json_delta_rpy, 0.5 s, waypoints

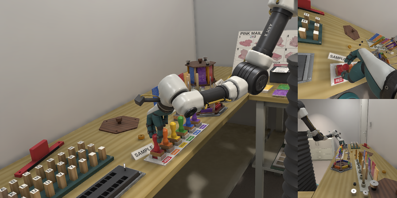R 439 -442 85, 7 -2 -100, -32 -95 -1, 34, tips 15 21 124, 23 71 125, 7 71 125, -10 40 60, -22 40 55. Base. Camera 1051 299 546, -60 -74 -32, -75 65 -10

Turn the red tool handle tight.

{"arm": {"position": {"x": 0.2, "y": -0.7, "z": -0.4}, "rotation": {"roll": 0.1, "pitch": 1.2, "yaw": 58.7}, "grip": 0.33, "thumb": {"thumb_x": -0.2, "thumb_y": 1.4, "thumb_z": 0.0}, "index": {"index_x": 0.1, "index_y": -0.5, "index_z": 0.0}, "middle": {"middle_x": -0.1, "middle_y": -0.6, "middle_z": 0.1}, "ring": {"ring_x": 0.0, "ring_y": -0.2, "ring_z": 4.7}, "little": {"little_x": 0.0, "little_y": 0.0, "little_z": 2.7}}, "base": {"forward": 0.0, "left": -0.1, "turn_left": 0.0}}
